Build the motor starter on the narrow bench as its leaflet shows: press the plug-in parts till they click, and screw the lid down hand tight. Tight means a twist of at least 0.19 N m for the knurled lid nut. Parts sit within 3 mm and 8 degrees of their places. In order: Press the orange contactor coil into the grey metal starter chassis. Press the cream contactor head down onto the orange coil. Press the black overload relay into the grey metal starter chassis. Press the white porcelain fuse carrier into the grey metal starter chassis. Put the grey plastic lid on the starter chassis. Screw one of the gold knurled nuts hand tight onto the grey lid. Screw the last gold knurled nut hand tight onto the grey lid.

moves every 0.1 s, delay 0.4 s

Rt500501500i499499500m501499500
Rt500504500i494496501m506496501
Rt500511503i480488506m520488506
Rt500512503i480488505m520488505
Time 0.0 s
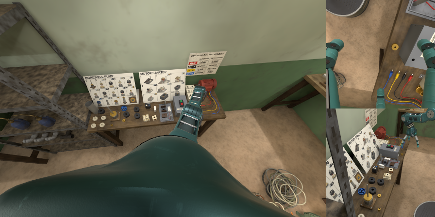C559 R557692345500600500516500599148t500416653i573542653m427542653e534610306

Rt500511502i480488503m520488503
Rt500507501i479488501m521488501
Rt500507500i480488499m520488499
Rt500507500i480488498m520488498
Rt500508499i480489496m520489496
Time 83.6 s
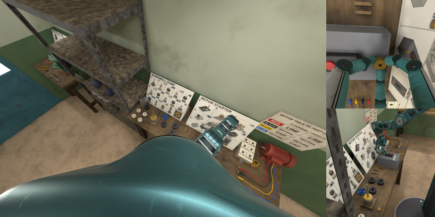C559 R590706307505600501587495550020t500481652i515509652m485509653e553621278

R499499500503560501500i489492494m512490493
R499499500503560500500i489492494m512490493
R499499500502559499500i489492494m512490493
R499499500501559499500i489492494m512490493
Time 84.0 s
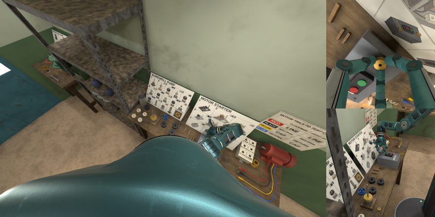C559 R590706307502600497589497455020t500481652i515509652m485509652e550628269

R499499501501558499500i489492494m512490493
R500499501501555498500i489492494m511490493
R500499501501548498500i489492494m511490493
R500499501501536498500i490492494m512490493
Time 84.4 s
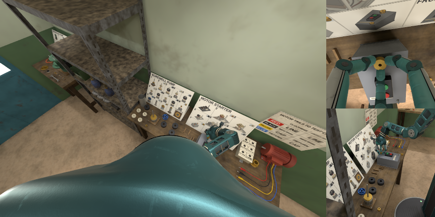C559 R590706307499600498522498402019t500481652i515509652m485509652e537638260

R501499501501524498500i490492494m511490493
R501499501501512499500i490492494m511490492
Ri490492494m512489492
Ri490491494m512489492
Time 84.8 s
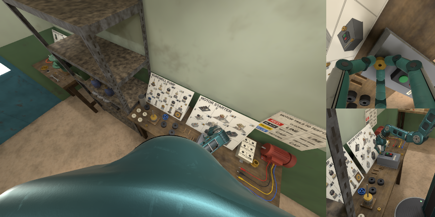C559 R590706307498600499445498416019t500481652i515509652m485509652e526642257

Ri490491494m512489493
R501499501500498499500t500507497i494495496m507493496
R501498501500495499500t500501500i499499500m501499500
R500499501500486500500t500499500i501500500m499500500
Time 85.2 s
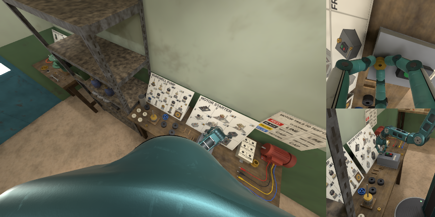C559 R590706308499600500428499430020t500481652i515509652m485509652e525643257

R500499500500469501500t500498500i501501500m499501500
R500500500500456501500t500498499i501501499m499501499
R501500500501448500500t500498499i502501499m498501499
R501500500501443500500t500498500m498501500
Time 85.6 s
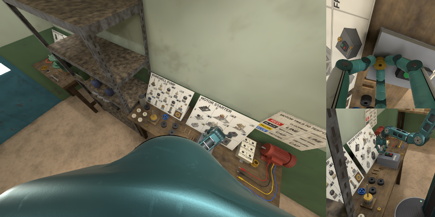C559 R590706308500600500432500426022t500480652i516509652m484509653e524643257

R501500500500441500500t500499500i502501500m497501500
R500500500499441500500i502501501m497502501
R500499500499441500500t500499500m498501500
R500499500499440500500t500499501m498501500
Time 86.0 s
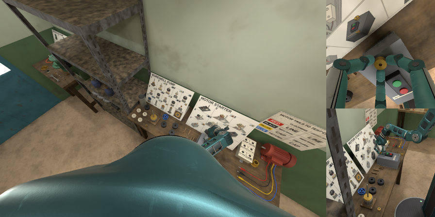C559 R590706308500600500493500400026t500477652i518511652m482510652e530641258

R500499500498440499500i501501500
R499499500498441498500
R499500500499441498500
R499500500499441499500
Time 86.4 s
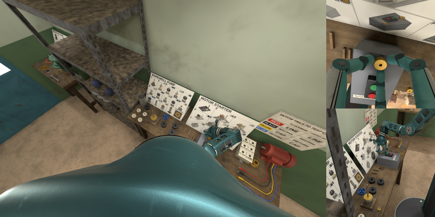C559 R590706308502600500573498431030t500476652i520512652m480512652e544634264

R499499500499441499500
R500499500500441499500
R500500499499441500500
R500500499499441500500
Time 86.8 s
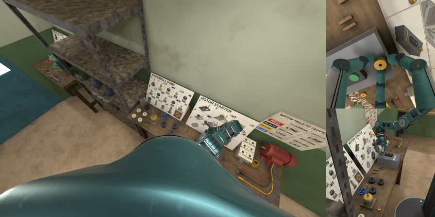C559 R590706308505600501600495502032t500476653i521512652m479512652e553624274

R500500500498441500500
R500501501498441499500
R500501501498441499500
R500501500498441499500
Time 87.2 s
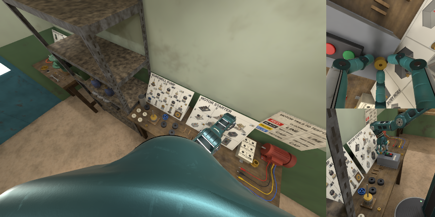C559 R590705308502600505553495585032t500476653i521512652m479512652e552621281

R500500500498441498500
R499500500499440498500
R499500500500441498500
R500501500501441499500
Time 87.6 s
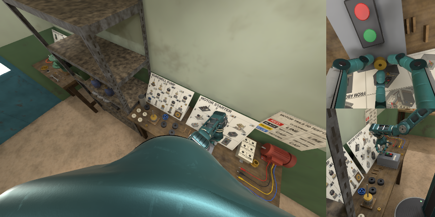C559 R590706308498600502469497595032t500476653i521512652m479512652e542629279

R500501500501444499500
R500500500502447499500
R500500500502454500500
R501500500501462500500
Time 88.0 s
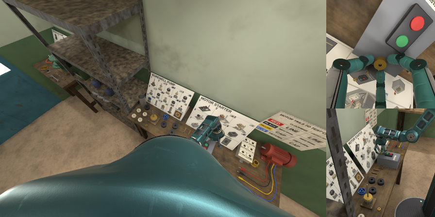C559 R590705308499600499407499536032t500476653i521512652m479512652e530638269

R501499501501475499500
hold
R500500500501498500500
hold
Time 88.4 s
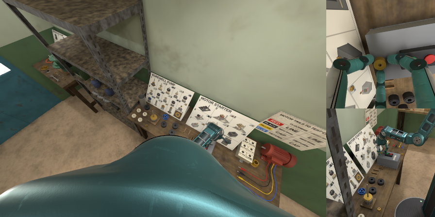C559 R590706308499600499407499463032t500476653i521512652m479512652e524642260

Rt500501500
R500500499500501500500t500505500i496498500m504498500
R500500499500502500500t500505500
R500500500500503500500t500505500i496498500m504498500
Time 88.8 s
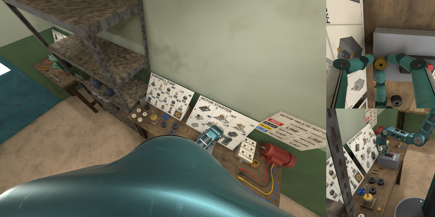C559 R590705308500600500414500449032t500476653i521512652m479512652e524643258

Rt500506500i496498500m504498500
R500500500500505500500t500501500i496498500m504498500
R500500500500511500500t500502499i499499499m501499499
R499501500499523500500t500506497i494497497m507496497
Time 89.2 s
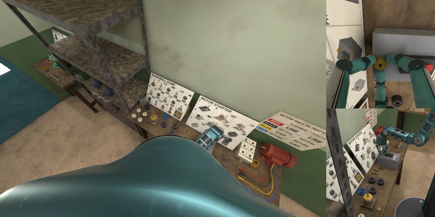C559 R590706308500600500413500451025t500480653i518510652m482511652e523643258

R499501500499537501500t500511495i490494494m511493494
R499501500500547500500t500513494i487492493m514492493
R500500500500554500500
R500500500500557500500i488493494
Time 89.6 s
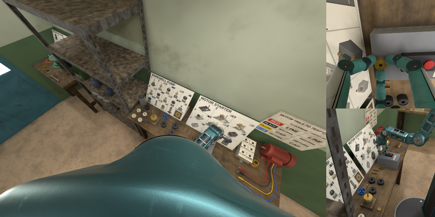C559 R591705308500600500407500463022t500481653i517510653m483510653e524643258

R500500500499559501500
R500500500500559501500
R500500500501559501500
R500499500501559501500
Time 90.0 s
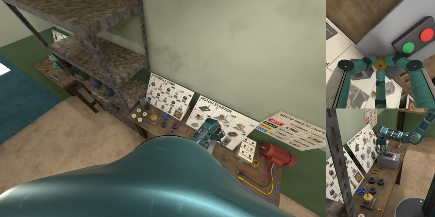C559 R590706308499600501406499533020t500482653i515509652m484509652e527640265

R500499500502559501500
R500499500502559501500
R500499500502559500500
R500499500501559500500
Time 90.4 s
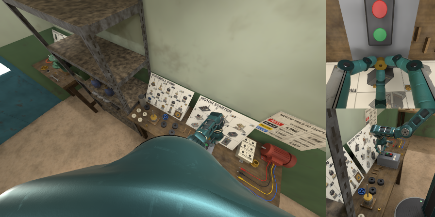C559 R590706308500600502456498590020t500482652i515509652m484509652e538632276

R500499500501559500500
R500499500500559500500
R501499500500558501500
R501500500500558501500
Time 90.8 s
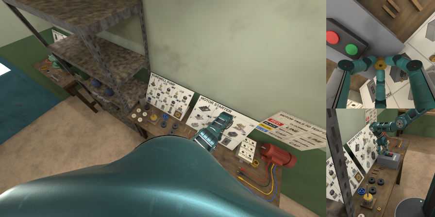C559 R590706308502600504541495591020t500482652i516509652m484509652e549623281

R501500500500559501500
R501500500501559502500
R501500499502559501500
R501500499502559501500
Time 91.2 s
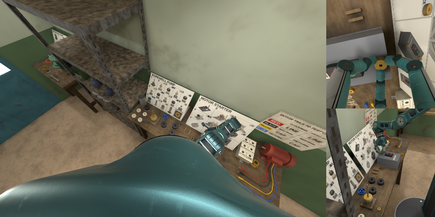C559 R590706308504600500599496516020t500482652i516509652m484509652e554622277

R500500499502559500500
R500500499501559499500
R500500499500559499500
R500500499500558499500
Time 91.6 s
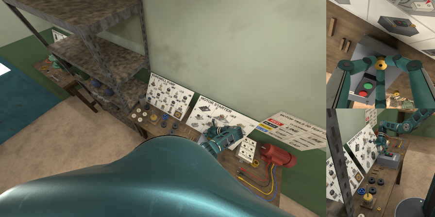C559 R590706308501600498575498434020t500482652i516509652m484509652e548630267

R500500499500556498500
R499500499500552498500
R500500499500541498500i488492494m512492493
R500500499500529498500i488492494m512492493
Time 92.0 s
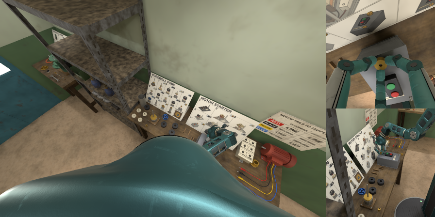C559 R590706308498600499497499400020t500482652i516509652m484509652e535639259

R500500500499516498500i488492494m512492493
Ri488492494m512491493
Ri488492494m512491493
Ri488492493m512491493
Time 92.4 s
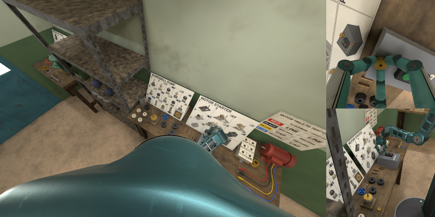C559 R590706308498600501435499424020t500482652i516509652m484509652e526642257

R500500499500499500500t500509496i490493495m510493495
R500499499500496500500t500504498i496497498m504497498
R500499500500491500500t500499500i501500500m499500500
R500499500500477500500t500499500i501501500
R500500499500461500500t500499500i502501500m499501500
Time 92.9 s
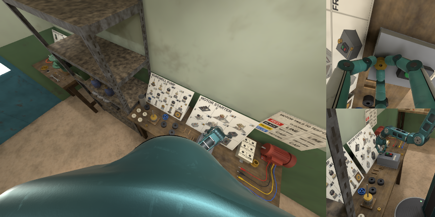C559 R590706308500600500428500431020t500482652i516509652m484509652e524643257

R500500499500450500500t500498500i502501500m498501500
R501500500500444501500t500497499i503502500m496502500
R501500500500442501500t500497499m497501500
R501499501501441500500
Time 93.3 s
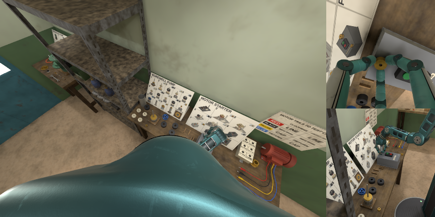C559 R590706308500600500441499419023t500480653i517510652m483510652e526643257

R501499501500441500500
R500499500499441500500
R500499500498441499500
R500499500498441498500i501500500
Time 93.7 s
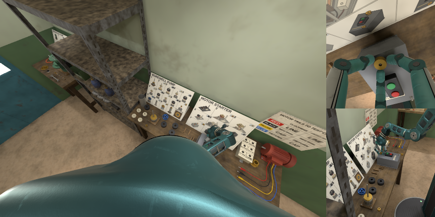C559 R590706307500600499517499401029t500477652i520511652m480512652e536639260

R500499500499441498500
R499499500500441498500m499500500
R500499500500441499500
R500499500499441499500
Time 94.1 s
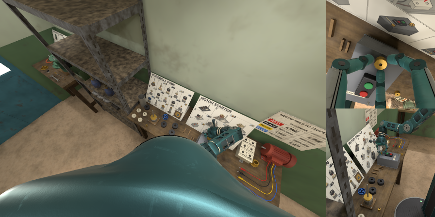C559 R590706308502600499581498441031t500476652i520512652m480512652e549630268

R500499500499441499500
R500500500499441500500
R500501501499441500500
R500501501498441500500
